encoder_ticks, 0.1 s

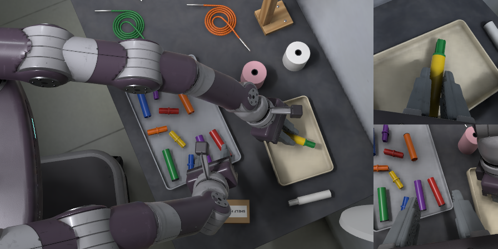R joints -7 25 84 32 62 40 34, 500 -6 161, 17 60 -79, 94 13 30, 46. L joints -10 96 -2 46 81 12 85, 697 34 49, 57 -30 -77, -47 -88 0, 18. Torso joints 822. Base. Camera 413 -212 1370, 3 23 -97, 99 -15 0
1967,2327,3007,2412,2749,2507,2440,46,1937,3135,2028,2568,2968,2182,3012,18,822,0,0,2048

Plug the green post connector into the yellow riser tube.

1967,2327,3007,2412,2749,2507,2440,46,1936,3185,1979,2555,2903,2179,3087,0,822,0,0,2048
